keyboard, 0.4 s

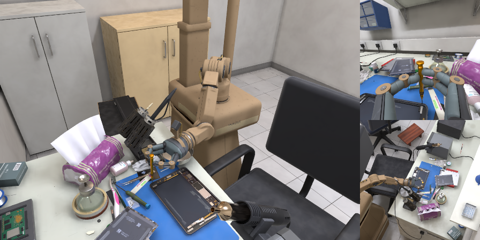R -79 487 516, -68 -2 -73, -73 0 68, 2, tips 0 -7 107, 10 9 110, -10 9 110. Camera 1337, 0 55 83, 100 0 0

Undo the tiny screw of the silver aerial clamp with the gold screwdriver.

> d2 f2 w1 e18 x2
